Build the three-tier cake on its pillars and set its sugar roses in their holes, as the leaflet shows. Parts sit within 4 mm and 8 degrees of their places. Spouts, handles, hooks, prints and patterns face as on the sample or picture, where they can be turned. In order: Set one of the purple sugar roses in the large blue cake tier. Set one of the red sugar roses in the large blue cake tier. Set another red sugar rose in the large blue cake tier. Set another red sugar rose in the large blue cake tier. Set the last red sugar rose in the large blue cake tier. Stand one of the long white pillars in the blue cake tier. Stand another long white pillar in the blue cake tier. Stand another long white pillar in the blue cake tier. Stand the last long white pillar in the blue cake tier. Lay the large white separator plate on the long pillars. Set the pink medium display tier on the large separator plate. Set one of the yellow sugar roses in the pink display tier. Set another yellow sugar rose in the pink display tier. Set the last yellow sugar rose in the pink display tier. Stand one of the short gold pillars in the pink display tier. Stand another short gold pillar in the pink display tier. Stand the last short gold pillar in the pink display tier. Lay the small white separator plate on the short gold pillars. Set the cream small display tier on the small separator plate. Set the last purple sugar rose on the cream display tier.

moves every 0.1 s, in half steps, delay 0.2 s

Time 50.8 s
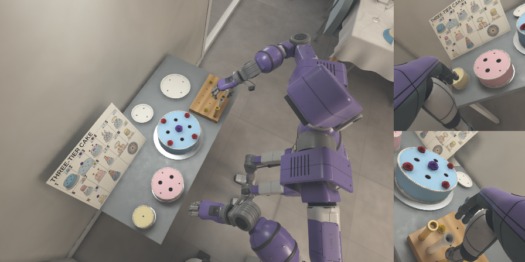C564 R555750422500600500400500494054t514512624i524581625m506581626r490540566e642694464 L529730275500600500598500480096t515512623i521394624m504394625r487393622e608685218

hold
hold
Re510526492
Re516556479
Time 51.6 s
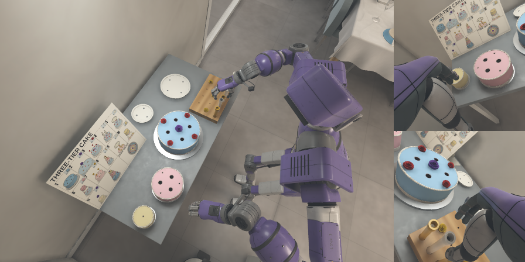C564 R555749422500600500400500494054t514512624i524581625m506581626r490540566e645709458 L529730275500600500598500479096t515512623i521394624m504394625r487393622e608685218

Re500580444
Re495576441
Re490572435
Re485568432
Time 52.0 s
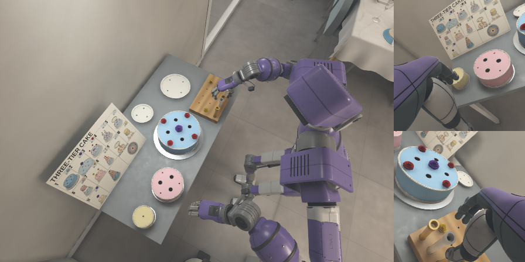C564 R555750422500600500400500494054t514512624i524581625m506581626r490540566e646726446 L529730275500600500598500479096t515512623i521394624m504394625r487393622e608685218

R498500499500502500500e484552442
Re490528468
R500500500
hold
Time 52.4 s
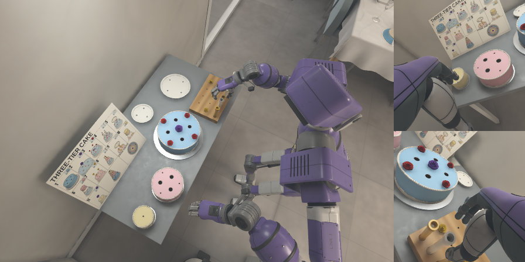C564 R555750422500600500400500494054t514512624i524581625m506581626r490540566e643737435 L529730275500600500598500479096t515512623i521394624m504394625r487393622e608685218

hold
hold
R500518500t501506500i500494500m500494500
R500536500t501511500i500489500m500488500
R502538499t500512500i500488500m500487500
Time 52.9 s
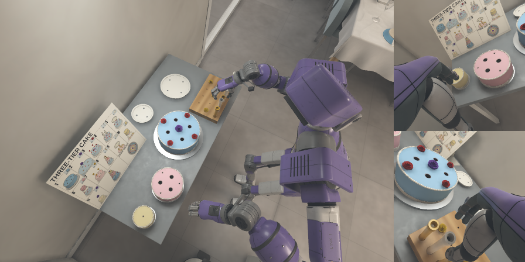C564 R555751422500600500400500494051t515513624i524580625m506580626r490540566e644737435 L529730275500600500598500479096t515512623i521394624m504394625r487393622e608685218

R501528498t500511500i500488500m501487500
R500516500t500510500i500488500m500487500
R500504500t500510500i500490500m500494500
Rm500494499
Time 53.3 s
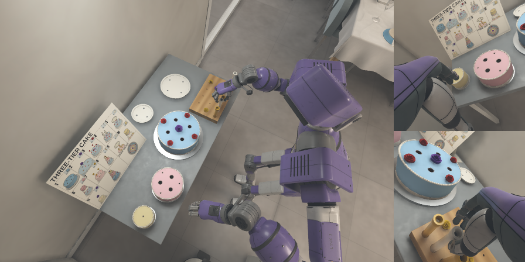C564 R555757422500600500400500494025t515526625i524566626m506565626r490540566e646738433 L529730275500600500598500479096t515512623i521394624m504394625r487393622e608685218

R500496500t500504498i499498499m500497498
R500480500t501511496i498495498m500493497r500501498
R498460499t502519493i498492496m499490495r500500497
R491442502t502520493i498491496r500500497
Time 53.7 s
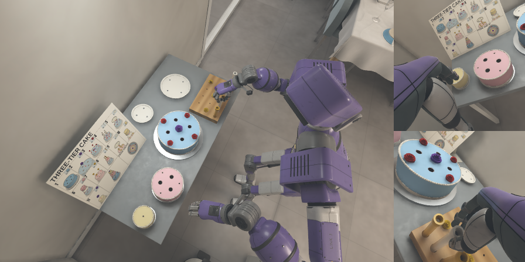C564 R555755422500600500400500495017t515529624i524561626m506561626r490540566e646738433 L529730275500600500598500479096t515512623i521394624m504394625r487393622e608685218

R480436505t502520494i498489497m500489496r500500497
R449438511r500500497e417486525
R420444514i498489497r500500497e391482520
R400448508m499489495r500500497e380476513
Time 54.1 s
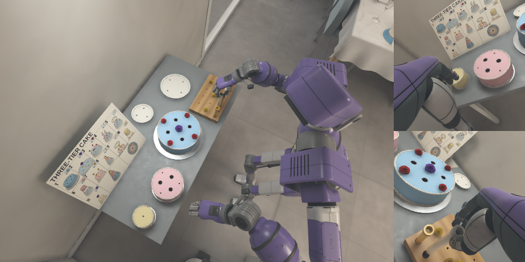C564 R550743423500600500400500495015t515530624i524561626m507560626r490540561e634735438 L530730275500600500598500479096t515512623i521394624m504394625r487393622e608685218

R394456501e383474504
R395460490r500501497e387472490
R397464481
R399466469
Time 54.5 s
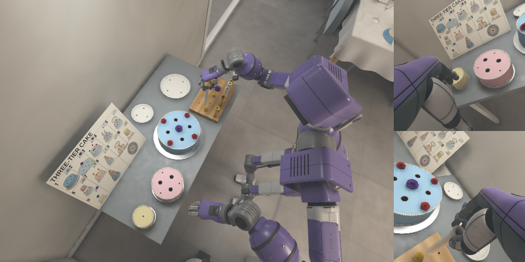C564 R528733423501600500400501494015t515530624i524561626m506560626r490541558e608729439 L529730275500600500598500479096t515512623i521394624m504394625r487393622e608685218

R402468457r500501499
R404470441
R411474431
R423480423r500501499
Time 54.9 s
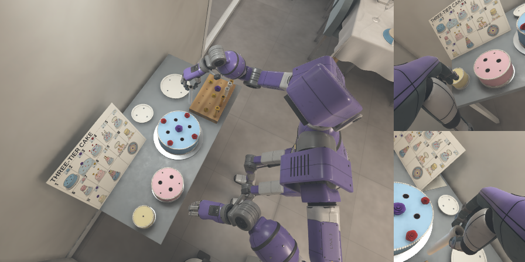C564 R506726415501600500400501494015t515530624i524561626m506560626r490542556e587721432 L529730275500600500598500479096t515512623i521394624m504394625r487393622e608684218

R432484415
R440488405
R447494395e453474442
R460506394e465472462
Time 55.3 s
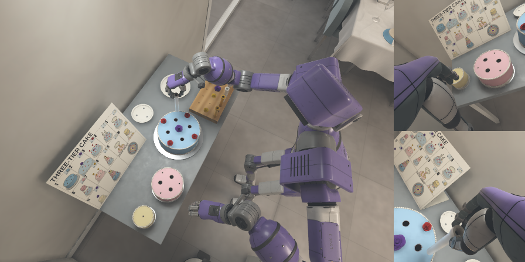C564 R491722397501600500400501494015t515530624i524561626m506560626r490543555e573715419 L529730275500600500598500479096t515512623i521394624m504394625r487393622e608684218

R473518406e476478473
R486532436
R494538467
R499528489t500520493
